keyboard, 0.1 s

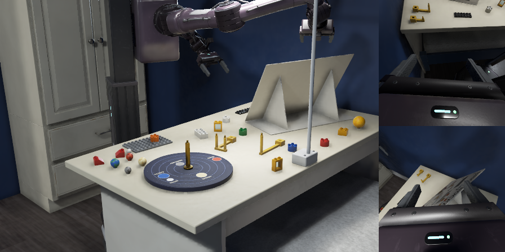R 485 266 1854, 20 55 81, 97 0 -25, 95. L 128 492 2373, 45 57 -68, -84 0 -55, 110. Base. Camera 604, -1 31 95, 100 3 0

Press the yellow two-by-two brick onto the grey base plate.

R> d7 f7 s22 e2
